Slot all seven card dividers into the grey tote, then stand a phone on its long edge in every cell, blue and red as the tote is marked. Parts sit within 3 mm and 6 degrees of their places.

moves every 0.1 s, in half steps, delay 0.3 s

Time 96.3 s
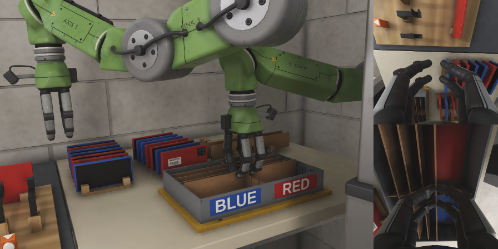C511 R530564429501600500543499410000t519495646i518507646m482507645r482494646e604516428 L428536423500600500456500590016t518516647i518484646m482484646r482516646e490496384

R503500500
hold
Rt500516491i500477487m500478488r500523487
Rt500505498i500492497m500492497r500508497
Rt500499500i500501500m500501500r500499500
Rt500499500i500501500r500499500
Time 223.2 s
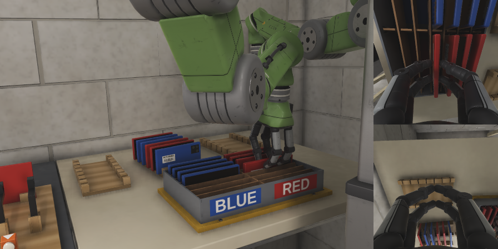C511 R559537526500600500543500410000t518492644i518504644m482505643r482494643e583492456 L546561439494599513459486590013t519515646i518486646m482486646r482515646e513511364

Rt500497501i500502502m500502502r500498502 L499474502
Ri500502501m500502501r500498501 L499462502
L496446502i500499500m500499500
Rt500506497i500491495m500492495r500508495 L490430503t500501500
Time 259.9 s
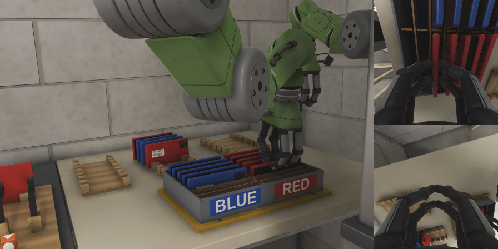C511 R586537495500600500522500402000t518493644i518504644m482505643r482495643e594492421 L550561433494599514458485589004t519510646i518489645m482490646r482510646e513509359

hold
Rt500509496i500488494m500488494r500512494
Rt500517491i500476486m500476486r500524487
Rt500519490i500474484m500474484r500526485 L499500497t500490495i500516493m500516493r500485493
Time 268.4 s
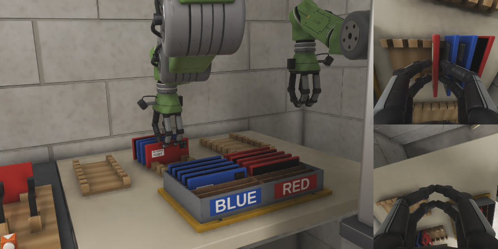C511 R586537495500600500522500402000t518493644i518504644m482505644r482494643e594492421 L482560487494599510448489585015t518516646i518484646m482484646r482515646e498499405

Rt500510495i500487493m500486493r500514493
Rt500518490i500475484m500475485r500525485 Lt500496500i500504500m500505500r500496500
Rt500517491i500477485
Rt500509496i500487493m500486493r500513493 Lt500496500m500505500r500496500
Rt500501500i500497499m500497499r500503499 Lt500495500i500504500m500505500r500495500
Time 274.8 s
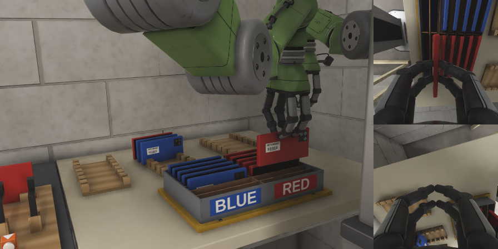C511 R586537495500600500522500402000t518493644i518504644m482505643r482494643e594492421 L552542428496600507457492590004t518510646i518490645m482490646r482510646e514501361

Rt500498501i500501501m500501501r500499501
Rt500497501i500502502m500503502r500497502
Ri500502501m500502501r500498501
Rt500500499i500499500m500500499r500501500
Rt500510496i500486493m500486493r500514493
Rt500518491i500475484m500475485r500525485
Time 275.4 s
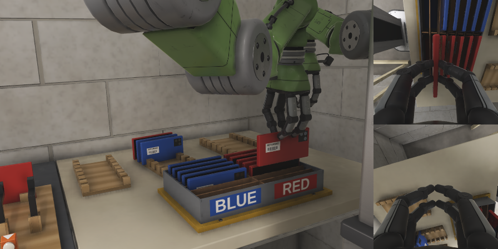C511 R586537495500600500522500402000t518490645i518506645m482507645r482492645e594492421 L552542428496600507457492590004t518510646i518490645m482490646r482510646e514501361

Rt500518490i500475483m500475484r500525484
Rt500510495i500485491m500485492r500515492
Rt500503499i500495498m500495498r500506498 L499504497
Rt500497501i500502501m500503501r500498501 L497514496502502501500
Ri500502501r500498501 L497528496
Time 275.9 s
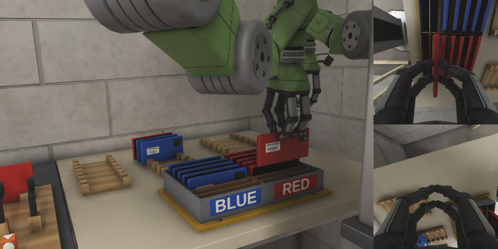C511 R586537495500600500522500402000t518493643i518503644m482504643r482494643e594492421 L552542428496600507457492590004t518510646i518490645m482490646r482510646e514501361

L500540496502502501500
Rt500502499i500497499m500496499r500503499 L502548496504500500500
Rt500512495i500484491m500484492r500516492 L503550495506500501500
Rt500520490i500474483m500474484r500526484 L502546492507500503500
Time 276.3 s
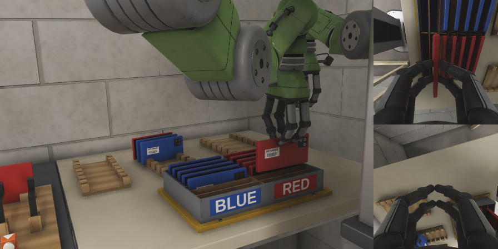C511 R586537495500600500522500402000t518490645i518506645m482508644r482492644e594492421 L552548427496600508458491590004t518510646i518490645m482490646r482510646e514504360

Rt500516491i500477485m500478486r500523486 L502540492507500503500
Rt500508496i500487493m500487494r500513493 L501530494508500502500
Rt500501499i500497498m500498499r500503498 L500520496
Rt500497501i500502501m500503502r500497501 L500510496
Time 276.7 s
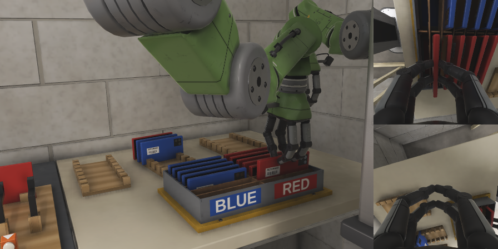C511 R586537495500600500522500402000t518494644i518504644m482505643r482495643e594492421 L552558427494599512458487590004t518510646i518490645m482490646r482510646e512509357

Ri500502501m500503501 L499504497500500500500
hold
Rt500507497i500490495m500490495r500510495
Rt500516492i500478487m500478488r500522488
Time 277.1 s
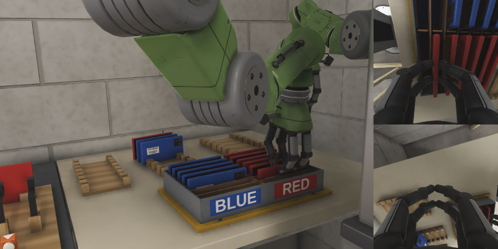C511 R586537495500600500522500402000t518491645i518506645m482507644r482492644e594492421 L552561427494599514458485589004t518510646i518490645m482490646r482510646e512510356

Rt500519490i500474483m500474484r500526484
Rt500512494i500483490m500483491r500517491
Rt500504498i500493497m500493497r500507497
Rt500497501i500502502m500502502r500498502 Lt500485492i500521489m500521490r500479489
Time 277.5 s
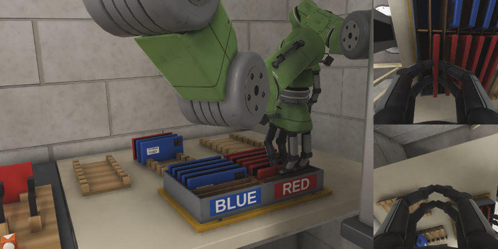C511 R586537495500600500522500402000t518493644i518504644m482505643r482495643e594492421 L552561427494599514458485590004t518510646i518490645m482490646r482510646e512510356

Ri500502501m500502501r500498501 Lt500495498i500507498m500506498r500493498
Lt500501500i500499500m500499500r500501500
Rt500504498i500495497m500494497r500506497 L499500497t500501500i500499500m500499500r500501500
Rt500513493i500482490m500482490r500518490 Lt500502499i500499499m500499499r500501499
Rt500519489i500474483m500474483r500526483 Lt500502500i500498500m500498500r500502500
Rt500514493i500480488m500479488r500520488 Li500498500m500498500r500502500
Rt500507497i500490495m500489495r500511495 Lt500501500i500499500m500499500
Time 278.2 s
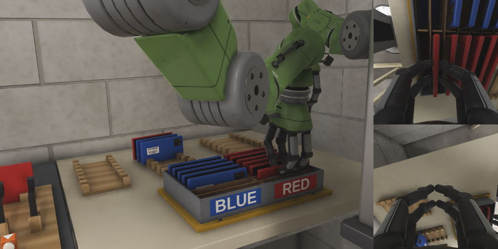C511 R586537495500600500522500402000t518492644i518503644m482505643r482494643e594492421 L552561427494599514458485589010t518513646i518487646m482488646r482513646e512510356

Rt500499500i500500501m500499500r500501500
Rt500497501i500503502m500503501r500497502 L499496497
Ri500503501 L498492499
L499486502
Rt500509496i500488494m500487494r500512494 L498482504i500499500m500499500
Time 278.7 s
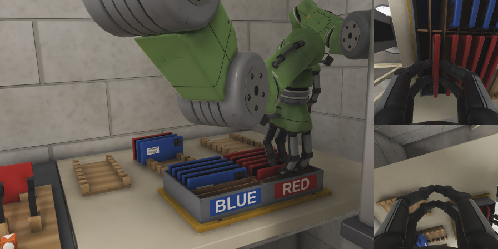C511 R586537495500600500522500402000t518492644i518504644m482506644r482494643e594492421 L552561427494599514458485590012t518514646i518486646m482486646r482514646e512510356

Rt500518491i500476485m500476486r500524486 L496472503t500501500m500498500r500501500
Rt500519490i500474483m500474484r500526483 L491466505i500498500
Rt500511495i500484491m500484491r500516491 L472474522t500501501i500499501
Rt500503498i500494497m500494497r500506497 L450488545i500499501
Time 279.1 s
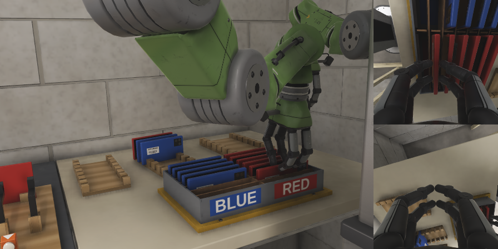C511 R586537495500600500522500402000t518492644i518504644m482505643r482494644e594492421 L552558427494599514458485590012t518514646i518486646m482486646r482515646e512509357

Rt500497501i500503502m500502502r500498502 L432498561498498499500
Ri500503501m500503501r500498501 L422498567500496500500
Ri500502501m500502501 L419496570500496500500m500500501
Rt500505498i500494497m500494497r500506497 L421496571500496500500
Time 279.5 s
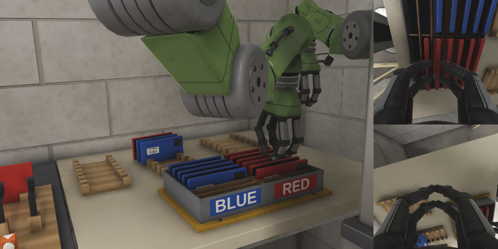C511 R586537495500600500522500402000t518492644i518504644m482505643r482494644e594492421 L545554434494599513458485590015t518516647i518484647m482485646r482515646e513508360

Rt500514494i500481490m500482490r500518490 L421496571500496500500
Rt500519489i500473482m500474483r500526483 L421496571502496501500
Rt500514492i500479487m500480488r500521488 L421496571502496501500
Rt500507497i500489494m500489495r500511495 L419496570502496501500
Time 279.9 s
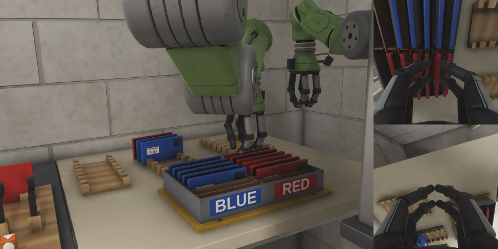C511 R586537495500600500522500402000t518491644i518505645m482507644r482493644e594492421 L530554447495599512456487589015t518516647i518484647m482484647r482515646e512508367

Rt500499500i500499500m500499500r500501500 L419496570502496501500
Rt500497501i500502502m500503502r500497502 L421496571502496501500
Ri500502501 L421496571500496500500
L421496571500496500500
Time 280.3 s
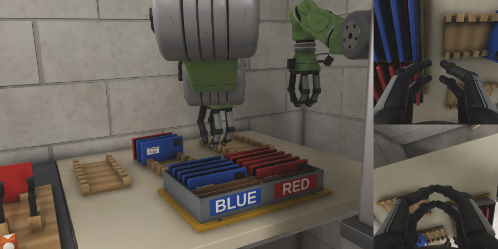C511 R586537495500600500522500402000t518493644i518504644m482505643r482494643e594492421 L511553464495599511453488587015t518516647i518484647m482484647r482515646e509505383

Rt500509496i500488493m500488493r500513493 L421498571502496501500
Rt500518491i500476485m500476485r500524485 L421500569502496501500
Rt500519489i500474483m500474483r500526483 L429500562
Rt500511495i500484491m500484492r500516492 L440500554
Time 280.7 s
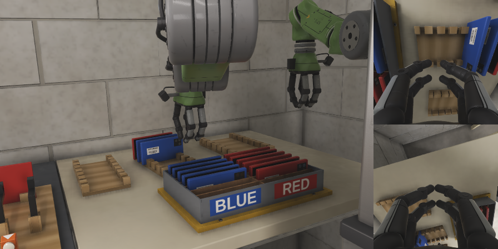C511 R586537495500600500522500402000t518490645i518506645m482508645r482492645e594492421 L496553478495599509451489586015t518516647i518484647m482484647r482515646e504501395

Rt500503499i500494498m500494498r500506498 L455502539504498502500
Rt500497501i500502502m500502502r500498502 L470500526
Ri500502501m500502501r500498501 L486500511
Rt500498500
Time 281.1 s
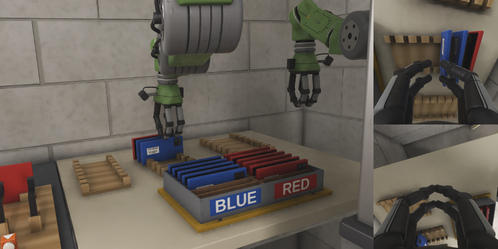C511 R586537495500600500522500402000t518493644i518504644m482505643r482494643e594492421 L480554492495599509449490585015t518516647i518484647m482484647r482515646e496493411

Rt500504498i500495497m500494497r500506497
Rt500513494i500482490m500482490r500518490
Rt500519489i500474483m500474483r500526483
Rt500514493i500480488m500480488r500521488
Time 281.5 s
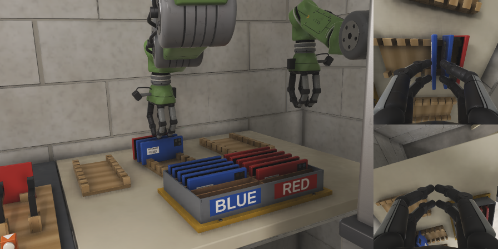C511 R586537495500600500522500402000t518490644i518506645m482507644r482492645e594492421 L477554495495599510448489585015t518516647i518484647m482484647r482515646e496492412

Rt500507497i500490495m500490495r500511495
Rt500499500i500499500m500499500r500501500
Rt500497501i500503502m500503502r500497502
Ri500503501r500497501
Ri500501500m500501500r500500499
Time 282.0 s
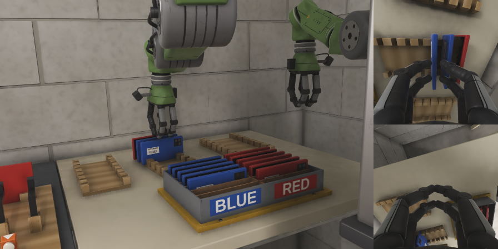C511 R586537495500600500522500402000t518492644i518504644m482506643r482494644e594492421 L477554495494599510448489585015t518516647i518484647m482484647r482515646e496492412

Rt500510496i500487493m500487493r500514493
Rt500518491i500475485m500475485r500525485
Rt500519490i500475484m500474484r500525485
Rt500511494i500485491m500484491r500516492
Rt500503498i500494497m500494497r500506497
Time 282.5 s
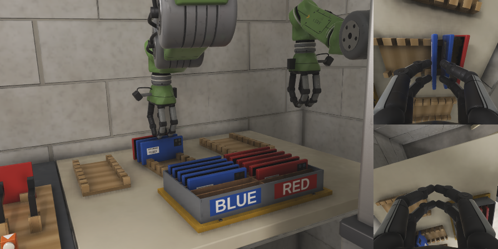C511 R586537495500600500522500402000t518493644i518503643m482505643r482495643e594492421 L477554495494599510448488585015t518516647i518484647m482484647r482515646e496492412

Rt500497501i500503502m500502502r500497502
Rm500502502
Rm500502501
Rt500505498i500494497m500493497r500507497
Rt500514494i500481490m500481490r500519490
Rt500519489i500473482m500473483r500527483
Rt500512494i500482490m500482490r500518490
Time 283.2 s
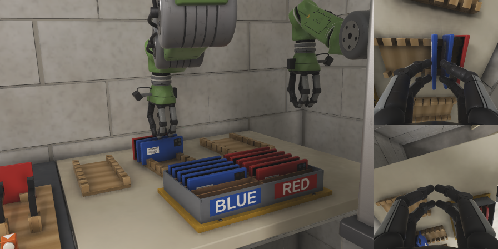C511 R586537495500600500522500402000t518490645i518506645m482507645r482492645e594492421 L477554495494599510448488585015t518516647i518484647m482484647r482515646e496492412

Rt500504498i500493496m500492496r500508496
Rt500497501i500502501m500502501r500498501
Ri500502501
hold
Rt500503499i500496498m500495498r500505498
Rt500512494i500483491m500484491r500516491
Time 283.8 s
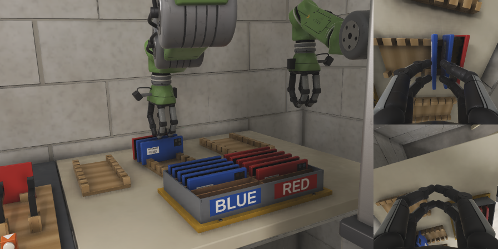C511 R586537495500600500522500402000t518491644i518505645m482506644r482493644e594492421 L477554495494599510448488585015t518516647i518484647m482484647r482515646e496492412

Rt500519489i500474483m500474483r500526483
Rt500513493i500482489m500482489r500518489
Rt500505498i500492496m500493496r500507497
Rt500497501i500503501m500503501r500497501
Ri500503502r500496502
Rm500502501r500497501
Rt500505498i500493497m500493497r500507497 L499504497
Rt500514494i500480489m500480490r500520490 L499514497497500501500
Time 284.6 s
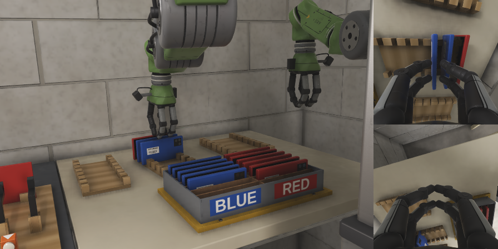C511 R586537495500600500522500402000t518490644i518505645m482507644r482492644e594492421 L477554495494599510448488585015t518516647i518484647m482484647r482515646e496492412

Rt500519490i500473483m500474484r500527484 L498522495
Rt500514493i500480488m500480489r500520489 L500522496500500500500
Rt500506497i500490494m500490495r500510495 L499518497
Rt500499500i500500499m500500501r500500501 L499510497
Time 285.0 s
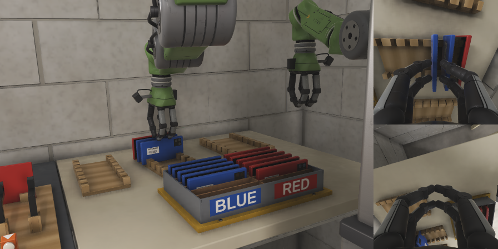C511 R586537495500600500522500402000t518493644i518504644m482505643r482494643e594492421 L477556495494599509448489585015t518516647i518484647m482484647r482515646e496492413

Rt500497501i500503501m500503501r500497501
Rr500498501
Rt500499500i500499500m500500499r500500499 L501498498
Rt500510495i500486493m500486493r500514493
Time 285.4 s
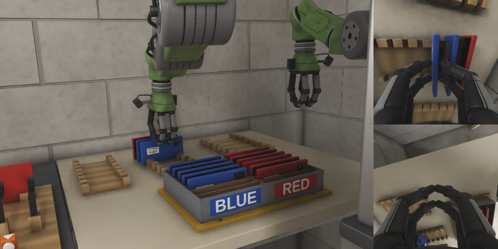C511 R586537495500600500522500402000t518492644i518505644m482506644r482493644e594492421 L477560495494599509448489585015t518516647i518484647m482484647r482515646e495493413

Rt500518491i500475485m500475486r500525486
Rt500517491i500476485m500476486r500524486
Rt500510496i500486493m500486493r500514493
Rt500502499i500496498m500496498r500504498
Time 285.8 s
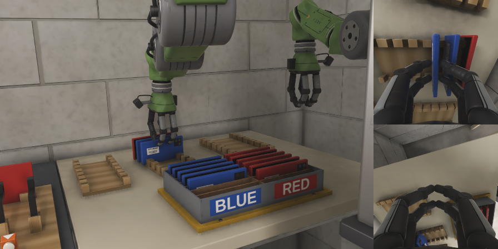C511 R586537495500600500522500402000t518493643i518503644m482505643r482495643e594492421 L477560495494599509448489585015t518516647i518484647m482484647r482515646e496493413

Rt500497501i500503502m500502502r500498502 Lt500494500i500506500m500506500r500496501
Ri500502501m500502501r500498501
Lt500494500i500506500m500506500r500495501
Rt500507497i500490495m500491495r500509495 Lt500499499i500501499m500501499r500494499
Rt500516492i500478487m500479488r500522488 Lt500495498i500507497m500507497r500494497
Rt500519490i500474483m500474484r500526484 Lt500487494i500519491m500520491r500482491
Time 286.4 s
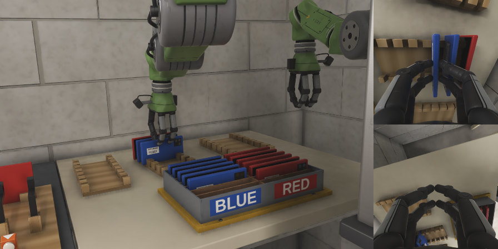C511 R586537495500600500522500402000t518490645i518506645m482507644r482492645e594492421 L477560495494599509448489585008t518512647i518488647m482488648r482512647e496493413

Rt500513493i500482489m500482490r500518490 Lt500479489i500530483m500530483r500473484
Rt500505498i500492496m500492497r500508497 Lt500477487i500533480m500533480r500469481
Rt500498501i500502501m500502501r500498501 Li500532481
Rt500497501i500502501m500503501r500497501 Lt500478488m500532481
Ri500502501 L499490497r500470482
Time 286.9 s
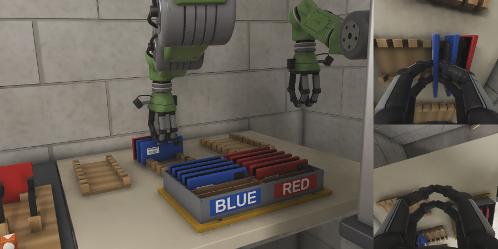C511 R586537495500600500522500402000t518493644i518503644m482505643r482495643e594492421 L477560495494599509448489585004t518510646i518489646m482490646r482510646e496493413

Rt500502499i500497499m500497499r500503499 L499474497
Rt500512495i500484492m500484492r500516492 L499448497
Rt500520490i500474483m500473484r500527484 L499422497
Rt500516491i500477485m500477486r500523486 L506412483
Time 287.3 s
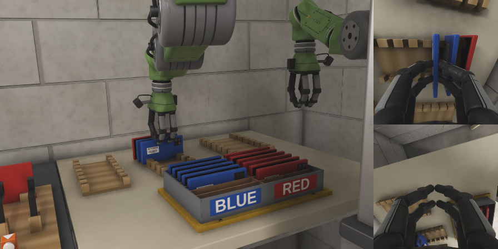C511 R586537495500600500522500402000t518490645i518506645m482507644r482492644e594492421 L477558494494599509449489585004t518510646i518490646m482490646r482510646e496493413

Rt500508495i500487492m500487493r500513493 L519426454
Rt500501499i500497499m500497499r500503499 L535450426498502499500e518522442
Rt500497501i500503501m500502501r500498501 L542476405498504499500e523538427
Rm500502501r500498501 L546492396496504498500
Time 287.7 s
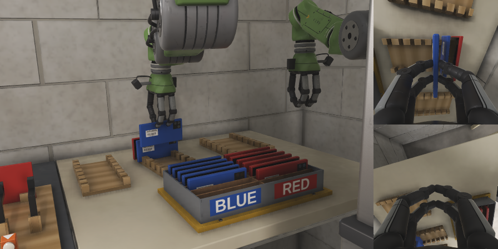C511 R586537496500600500522500402000t518493644i518503644m482505643r482495643e594492421 L478544493494599510448489585004t518510646i518490646m482490646r482510646e496490411

L547500394496504498500
Rt500507497i500490495m500491495r500509495 L544502395496504498500
Rt500516492i500478487m500479487r500521487 L546500396496504498500
Rt500519489i500474483m500474483r500526483 L547500394495504497500
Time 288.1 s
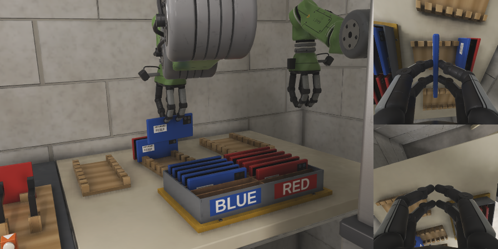C511 R586537495500600500522500402000t518490645i518506645m482507644r482492644e594492421 L487539474494599510450488586004t518510646i518490646m482490646r482510646e501496396

Rt500512494i500482490m500483491r500517491 L547500394495504497500
Rt500505498i500492497m500493497r500507497 L547500394496504498500
Rt500498501i500502502m500503502r500497502 L547500394496504498500
Rt500497501 L547502394496504498500
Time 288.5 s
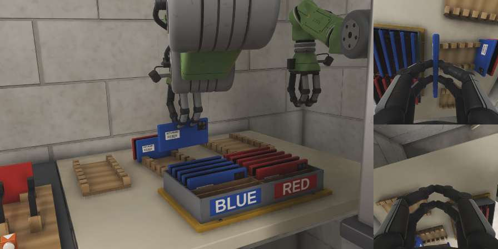C511 R586537495500600499522500402000t518493643i518503643m482505642r482495642e594492421 L498539450495599509453490588004t518510646i518490646m482490646r482510646e506501371

Rm500502501r500498501 L547504394496504498500e500502410
Rt500502499i500497498m500496499r500504499 L545506398496504498500
Rt500512494i500484491m500483492r500517492 L541508407496504500500
Rt500519489i500475483m500474484r500527484 L534508423
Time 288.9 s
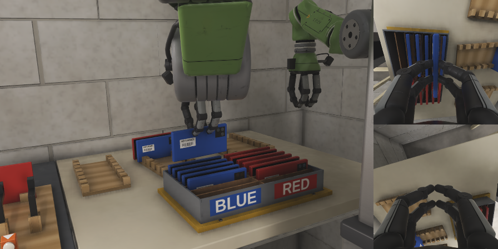C511 R586537495500600500522500402000t518490645i518505645m482507644r482492644e594492421 L508540428496599509456490589004t518510646i518490646m482490646r482510646e507502350

Rt500516491i500478486m500477486r500523486 L524510443496502498500
Rt500508496i500488493m500487493r500513493 L515506463
Rt500501500i500498500m500497499r500503499 L507502481
Rt500497501i500504502m500502501r500497501 L503500493
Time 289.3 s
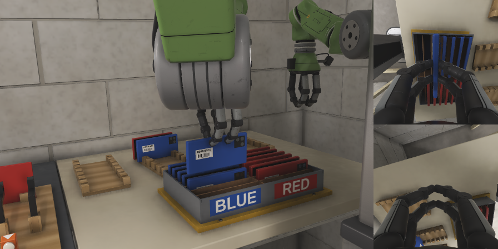C511 R586537495500600500522500402000t518493643i518503643m482505643r482495643e594492421 L515541413496600508457491590004t518510646i518490646m482490646r482510646e505501335

Rm500502501
hold
Rt500507497i500490495m500491495r500509495
Rt500516492i500478487m500479487r500522487
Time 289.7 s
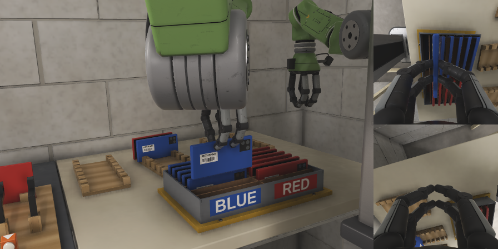C511 R586537495500600500522500402000t518490644i518506645m482507645r482492644e594492421 L516542411496600507458492590004t518510646i518490646m482490646r482510646e504501333

Rt500519490i500474483m500475483r500526484
Rt500512494i500482490m500483490r500518491
Rt500505498i500492496m500493497r500508497
Rt500497501i500502501m500503502r500497502
Rt500497501i500503502
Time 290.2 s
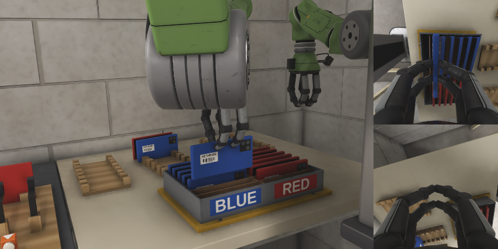C511 R586537495500600500522500402000t518493644i518504644m482505643r482494643e594492421 L516542411496600507458492590004t518510646i518490646m482490646r482510646e504501333

Ri500502501m500502501
Rt500503499i500496498m500496498r500504498
Rt500512494i500483490m500483491r500517491
Rt500519489i500474482m500474483r500526483
Rt500515492i500479487m500479487r500521487
Rt500507496i500489494m500489494r500511494
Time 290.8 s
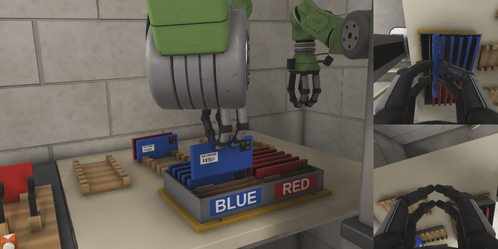C511 R586537495500600500522500402000t518491644i518505644m482506644r482493644e594492421 L516542411496600507458492590004t518510646i518490646m482490646r482510646e504501334

Rt500499500i500499500m500499500r500501500
Rt500497501i500504502m500503502r500496502
Rt500497501
Ri500502501r500498501
Rt500509496i500488494m500488494r500513494
Rt500518492i500476486m500476486r500525486
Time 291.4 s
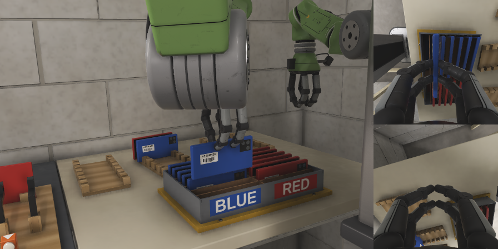C511 R586537495500600500522500402001t518490644i518506645m482507644r482491644e594492421 L516542411496600507458492590004t518510646i518490646m482490646r482510646e504501334

Rt500519491i500474484m500474484r500526484
Rt500513494i500481489m500481489r500519489
Rt500505497i500490495m500490495r500510495
Rt500498500i500500501m500501500r500500501
Rt500496501i500503501m500503501r500497501
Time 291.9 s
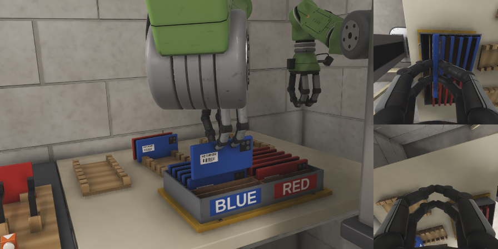C511 R586537495500600500522500402000t518493643i518504644m482505643r482494643e594492421 L516542411496600507458492590004t518510646i518490646m482490646r482510646e504501334

Ri500503501
hold
Rt500509496i500488494m500487494r500513494
Rt500518491i500476486m500476486r500524486
Rt500519490i500474484m500474484r500526484
Rt500511495i500484491m500484491r500516491
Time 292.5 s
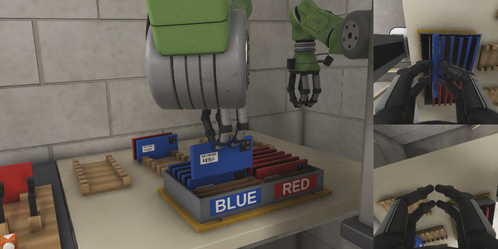C511 R586537495500600500522500402001t518490644i518506645m482507644r482492644e594492421 L516542411496600507458492590004t518510646i518490646m482490646r482510646e504501334

Rt500503499i500494498m500494498r500506498
Rt500497501i500503502m500503502r500498501
Rr500498501
hold
Rt500505498i500494497m500494497r500506497
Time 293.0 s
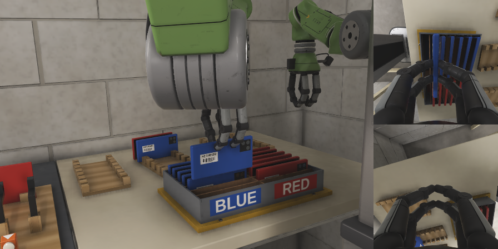C511 R586537495500600500522500402000t518492644i518504644m482505644r482494644e594492421 L516542411496600507458492590004t518510646i518490646m482490646r482510646e504501334

Rt500514494i500481490m500482490r500518490
Rt500520489i500473482m500474482r500526483 L501506498
Rt500513493i500482489m500482489r500518490 L503520499
Rt500505498i500491496m500492497r500508497 L503532499
Rt500497501i500502501m500502502r500498502 L504542497
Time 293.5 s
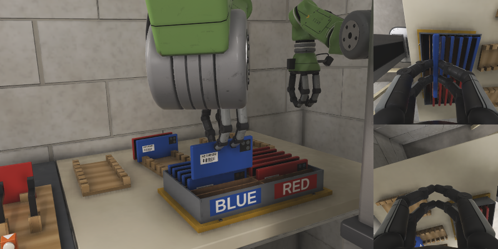C511 R586537495500600500522500402000t518493644i518504644m482505643r482494643e594492421 L516542411496600507458492590004t518510646i518490646m482490646r482510646e504501334

Ri500502501m500503502r500497502 L502548496502502501500
Rm500502500 L503550495504502502500
Rt500502499i500497498m500497498r500503498 L503548493505500503500
Rt500511494i500484491m500484491r500516491 L503540493508500502500
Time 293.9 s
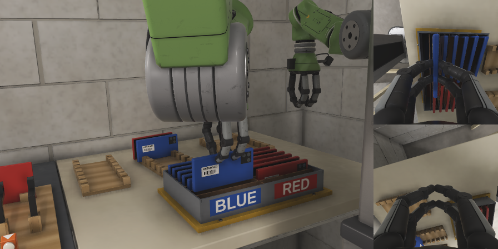C511 R586537495500600500522500402000t518491644i518505645m482507645r482492645e594492421 L517551411496600507458492590004t518510646i518490646m482490646r482510646e504505333

Rt500519490i500474484m500474484r500526484 L503528495508500502500
Rt500516491i500478486m500478486r500522486 L501518494
Rt500508496i500488493m500488493r500512493 L502510496
Rt500501499i500498499m500498499r500502499 L501504498
